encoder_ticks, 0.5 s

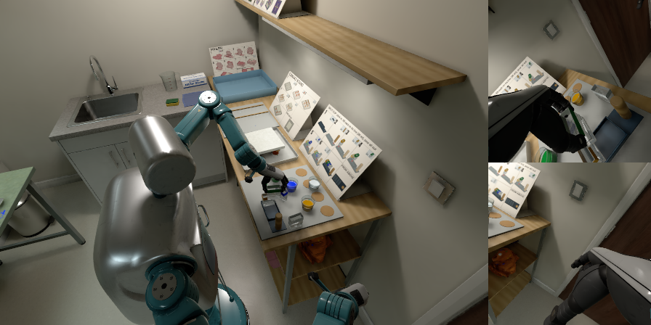R joints 103 73 -108 114 69 -43 54, 495 -292 1027, 0 28 -96, 100 2 0, 71, tips 15 -12 123, 16 105 124, 6 43 74. L joints 120 46 -120 131 56 -61 85, 444 154 1051, 1 0 -100, -98 20 -1, 50, tips 15 -14 125, 22 -78 125, 4 -79 125. Torso joints 354. Base. Camera 183 -503 1832, 16 73 -66, 96 -26 -6
3222,2881,821,3350,2838,1560,2667,71,15,-12,123,16,105,124,6,43,74,3415,2575,680,3536,2683,1352,3011,50,15,-14,125,22,-78,125,4,-79,125,354,0,0,2048

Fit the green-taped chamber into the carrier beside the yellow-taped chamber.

3221,2881,821,3350,2837,1560,2668,71,15,-12,123,16,105,124,6,43,74,3343,2543,662,3557,2584,1264,3188,35,17,-49,115,21,-55,120,4,-65,122,354,0,0,2048
